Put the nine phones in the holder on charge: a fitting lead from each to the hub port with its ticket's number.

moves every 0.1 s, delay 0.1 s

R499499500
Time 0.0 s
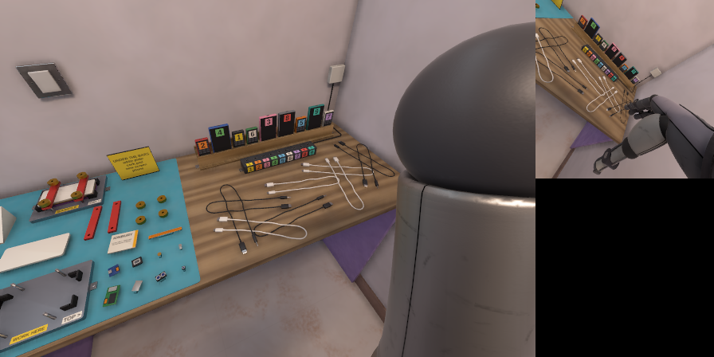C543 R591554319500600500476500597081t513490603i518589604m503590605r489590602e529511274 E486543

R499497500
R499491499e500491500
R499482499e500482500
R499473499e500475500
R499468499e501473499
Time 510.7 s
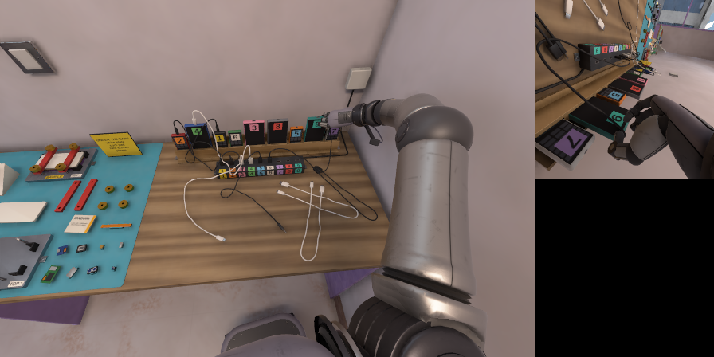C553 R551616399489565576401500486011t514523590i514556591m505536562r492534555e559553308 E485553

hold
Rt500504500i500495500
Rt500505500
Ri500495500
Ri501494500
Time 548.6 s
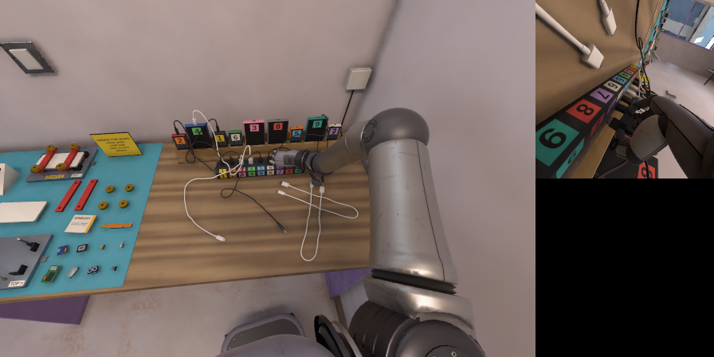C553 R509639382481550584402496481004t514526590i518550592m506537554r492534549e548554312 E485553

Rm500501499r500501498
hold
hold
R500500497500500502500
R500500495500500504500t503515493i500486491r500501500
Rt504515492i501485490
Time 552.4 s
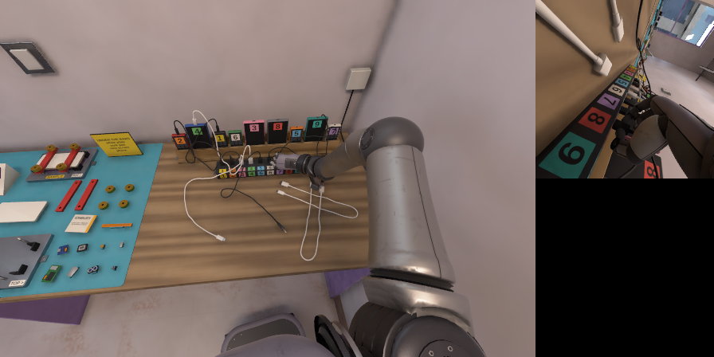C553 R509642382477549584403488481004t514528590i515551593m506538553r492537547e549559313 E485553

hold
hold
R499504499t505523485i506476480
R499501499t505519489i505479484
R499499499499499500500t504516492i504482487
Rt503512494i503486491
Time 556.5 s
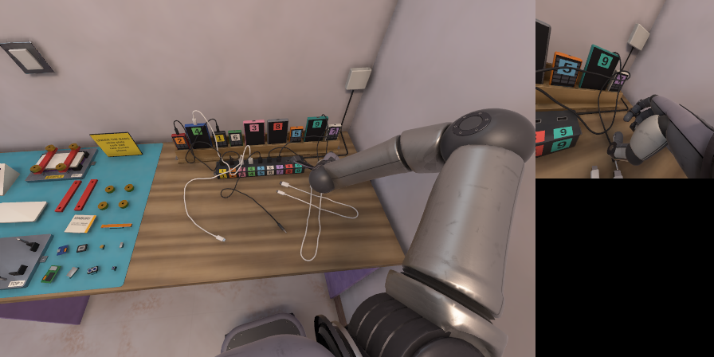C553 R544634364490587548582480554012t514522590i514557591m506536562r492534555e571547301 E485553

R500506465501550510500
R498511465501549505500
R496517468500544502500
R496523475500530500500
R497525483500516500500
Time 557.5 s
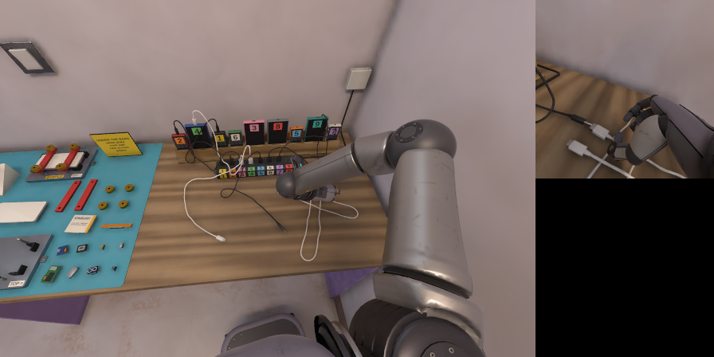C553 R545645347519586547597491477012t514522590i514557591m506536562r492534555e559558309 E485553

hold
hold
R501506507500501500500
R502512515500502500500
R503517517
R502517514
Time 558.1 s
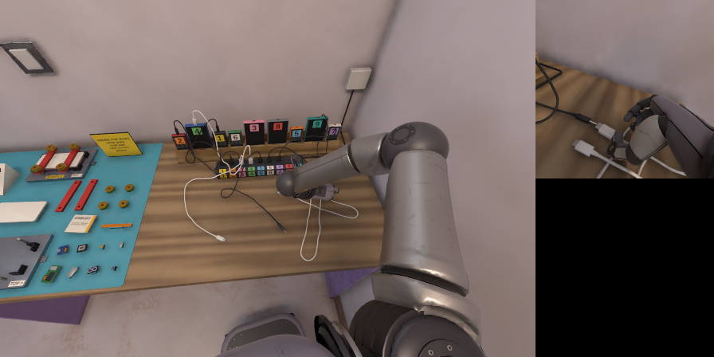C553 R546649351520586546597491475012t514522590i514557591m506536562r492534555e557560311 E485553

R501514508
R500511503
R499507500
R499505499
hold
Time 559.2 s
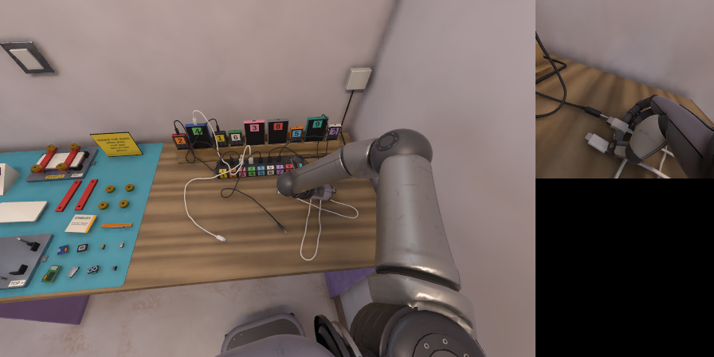C553 R546654354519586547597492476007t516525590i515553592m506536562r492534555e556564312 E485553

Ri500495500
Rt499503500i500497500
Rt499502499i500497499
Rt500510495i502490494m500500498r500500498
Rt501516491i503485490m500500497
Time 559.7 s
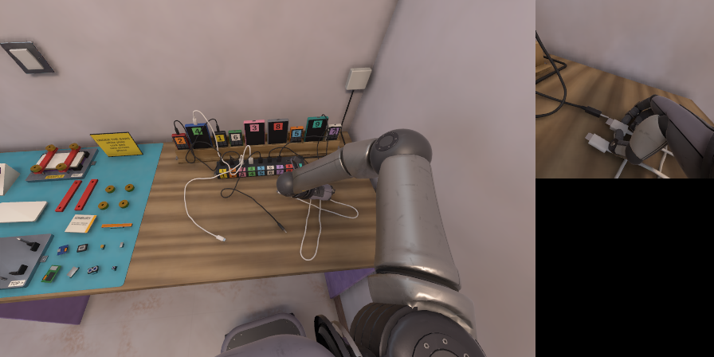C553 R546654354519586547597492475005t515525591i515550592m506536562r492534555e555564312 E485553

Rt501518490i503483489r500500498
R501500499m500500497r500500498
R501497499i503483489m500500497r500500498
R501492499t501518490r500500498e503497499
R500484500t501519490m500500497r500500498e505493498
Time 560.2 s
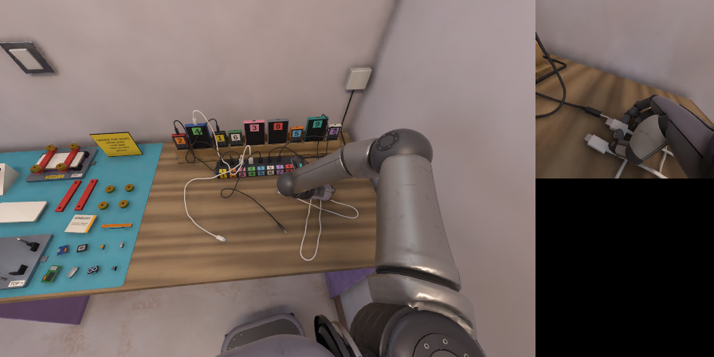C553 R547653353519586546597492476004t515526591i515549592m506536557r492534551e556563311 E485553

R499479500t501515493i503486492r500500498e507490497
R499483499t500510496i502490495m500500497r500500498e507492497
R499490499t500509496r500501498
Rm500501498r500501498
Ri502491495
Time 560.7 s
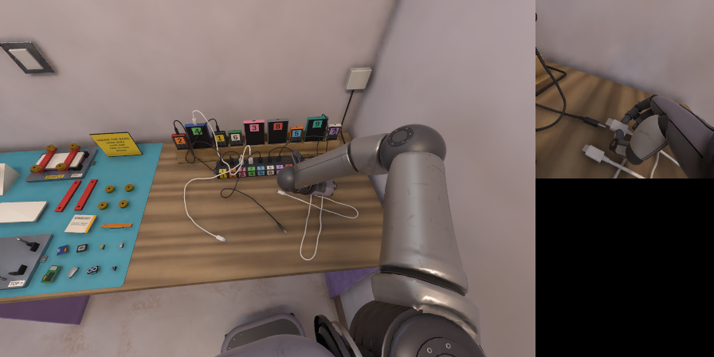C553 R547647353520586547597491476005t515526591i515549593m506537553r492535548e558561310 E485553

hold
R499497500r500501499
R495488503500497499500
R491478509499491499500
R484474517498477499500
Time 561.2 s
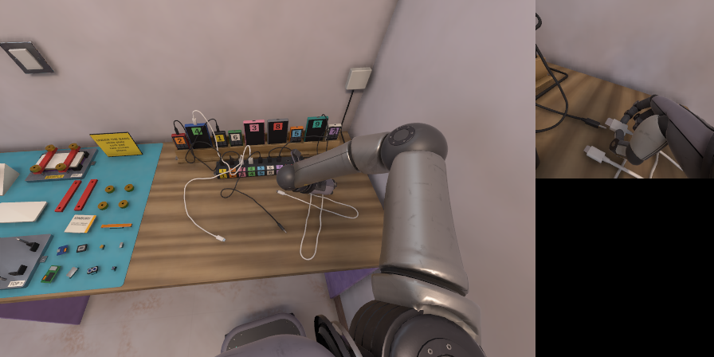C553 R545644355518586547597491479005t514526591i516549593m506537553r492536547e558558310 E485553

R478477524497463498500
R475483527497453496500
R474487527497450494500
R476491524498450490500t502510495i501490494
R477493522500451487500t502512494i501488493
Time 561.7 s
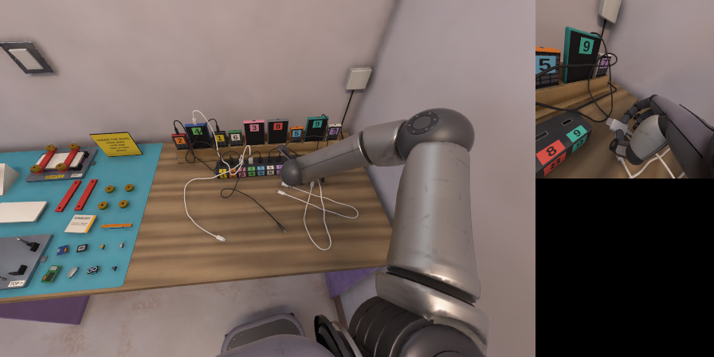C553 R535637366493588546589484543005t515526591i516549593m506537553r492536547e561550307 E485553

R479494518501452484500t502514493i501487492
R480495515502453481500t502516491i501485490e504493496
R482496512504455478500t502517491i500484489
R484496509505456475500t502519489i501482487
R486496507507458473500
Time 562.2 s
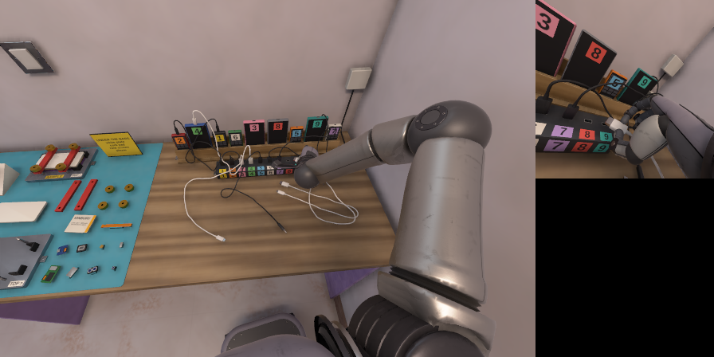C553 R526635373489590542531463588005t516526591i516549593m506537553r492536547e561546306 E485553

R487496504507459471500t502519489i503483488
R488497502508460470500
R489497501509461469500
R490498499510461469500
R491497498511461469500
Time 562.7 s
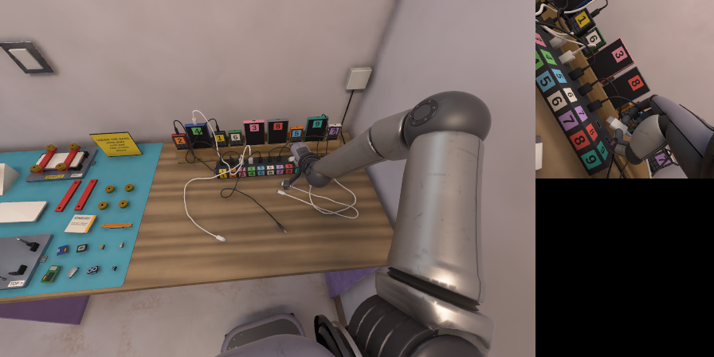C553 R522634375503586550457456579005t516526591i515549592m506537553r492536547e558543306 E485553

R492498497513461470500
R493499496516461471500
R495500496520462474500
R497502497523462477500e507511502
R497504501526465481500
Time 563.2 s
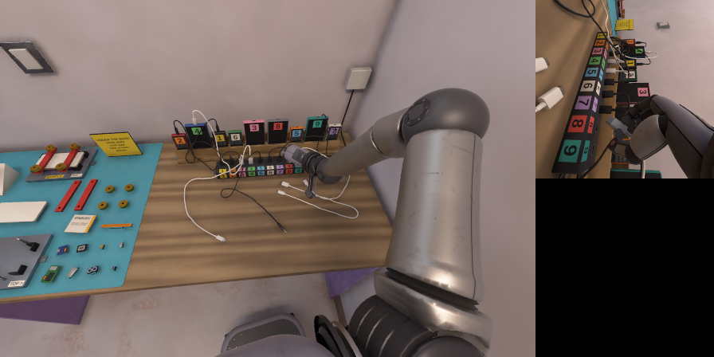C553 R519633375503571570411470534005t516526591i515549592m506537553r492536547e557543306 E485553

R498507506527469485500
R497509514520479490500
R496509518511489495500t501515492i503486492m500501499
R496506515t500510495i502491495
R498502507501499500500
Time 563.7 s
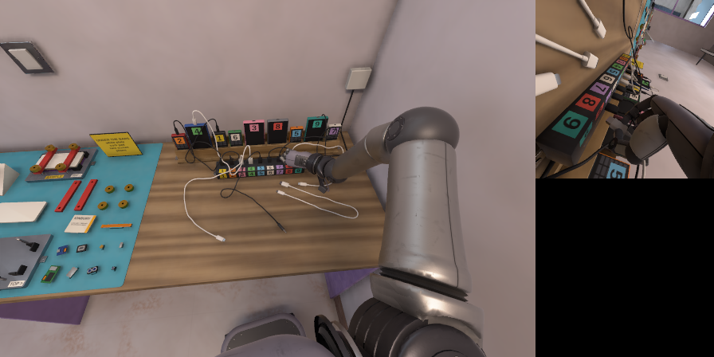C553 R518637381486548586402483493005t516526591i515549593m506538552r492536547e556553309 E485553

hold
hold
R499499499
R499499499501500500500
R499500499504498499500
R500501499507496497500
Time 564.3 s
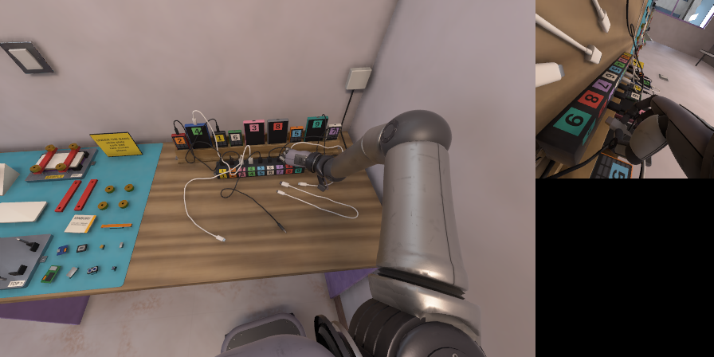C553 R518637382485548587402483493005t516526591i517549593m506538552r492536547e555554310 E485553

R500503499509494497500t500509496i500492495m500500501
R500503498509494497500
R499502498508495497500
R499501498506496497500
R499501499504497498500
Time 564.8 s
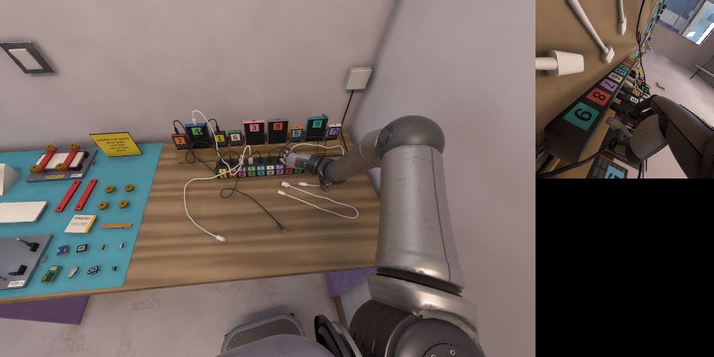C553 R518638382480537591402489483005t516526591i515549593m506538553r492536547e555557311 E485553

hold
R500499499
hold
hold
hold
R499500499499500496500
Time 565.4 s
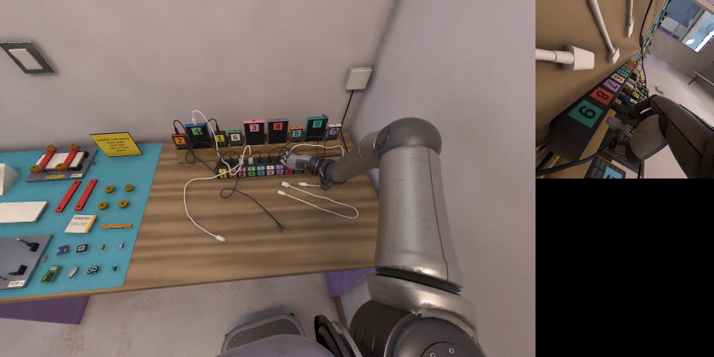C553 R518638382479535591402490481005t516526591i515549593m506538553r492536547e555558311 E485553

R499501499498499492500
R499500499
R499499499499499496500
hold
R500499499500500499500
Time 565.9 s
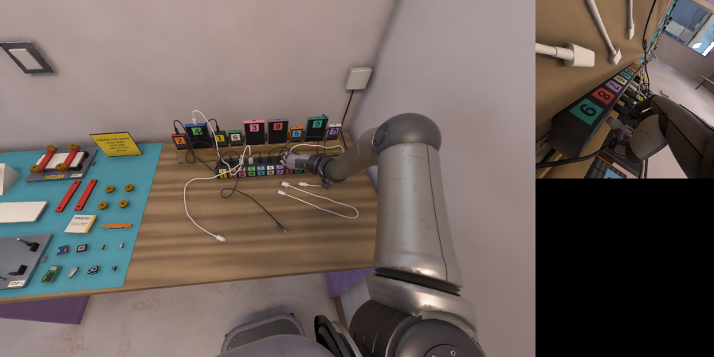C553 R518638382480539590402497480005t516526591i515549593m506538553r492536547e553555311 E485553

hold
hold
R499500499501500499500
R498502499501500498500
R498503499
R499503499500500500500
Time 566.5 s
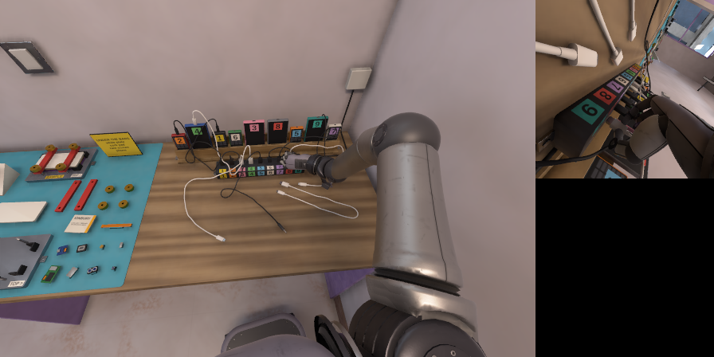C553 R518639382481538590402499480005t516526591i515549593m506538553r492536547e553556311 E485553

R500503499499500501500
R500504499498500501500
R500503499498500501500t500510495i502491495
Rt500511494i502489494
Rt501513493i503487492
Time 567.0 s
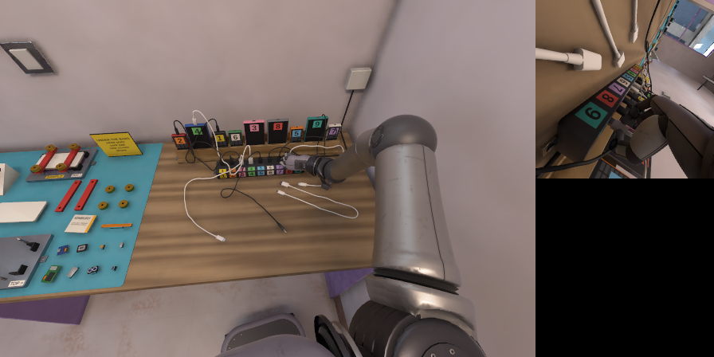C553 R518640382481540590402497480005t515526591i515549593m506538553r492536547e553557311 E485553

Rt501515492i503486491
Rt501516491i503485490
R499501500500500499500t502520488i504481487
R499502500500500495500t503523485i505478483
R498502500501500492500t504524484i505478482
R498503500499500493500
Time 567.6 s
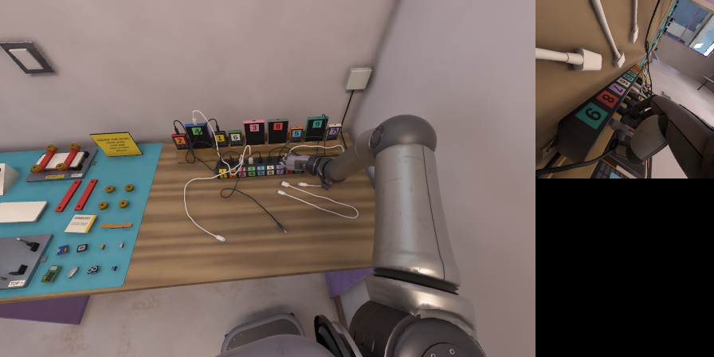C553 R518640382482540590402500480005t514526591i515549593m506538553r492536547e552556312 E485553

R499504501498500497500
R499506501496500500500
R500507501496500501500
hold
R500505499498500500500
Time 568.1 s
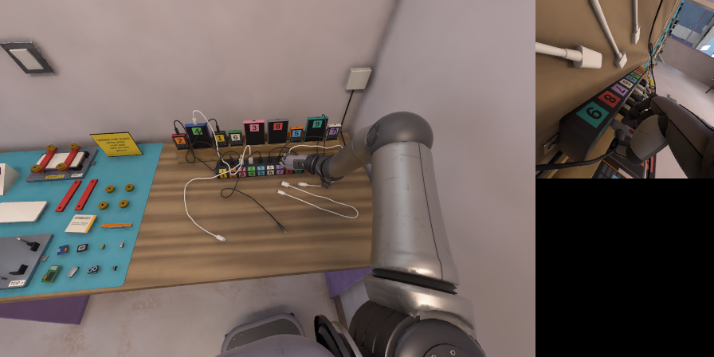C553 R517641382483544588402502480005t514526591i515549593m506538553r492536547e551556312 E485553

hold
hold
R499505499500500497500t504526481i506476479
R499505499500500495500t505528479i507474477
R499506499499500496500
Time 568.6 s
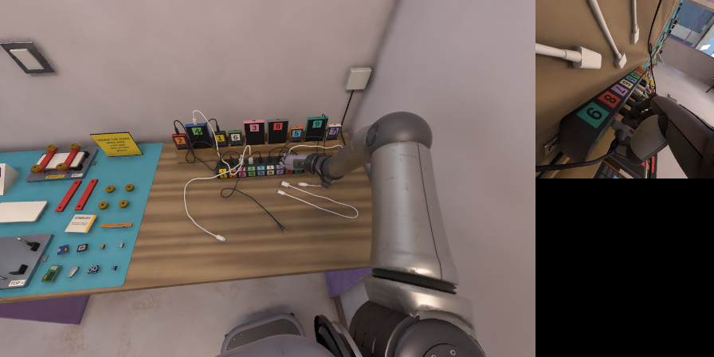C553 R517641382484544588402504480005t514527591i515550593m506538553r492536547e550555312 E485553

R499507500497500498500
R500509500496501500500t505528478i507474476
R500510500496501501500
R500510500
R500509499499500502500
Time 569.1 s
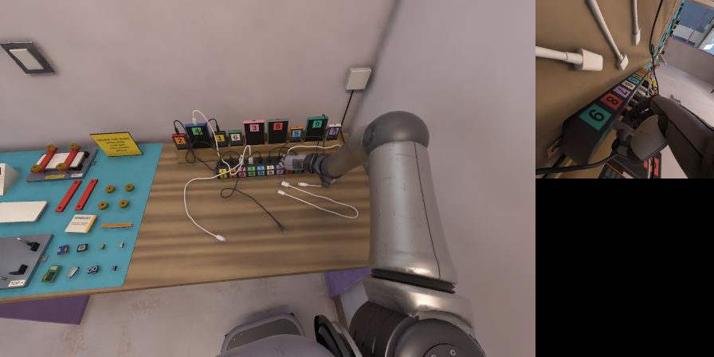C553 R517643383484547587402504480004t512528590i515550593m506538553r492536547e549556312 E485553

R500509499499500501500
Rt507526480
hold
hold
hold
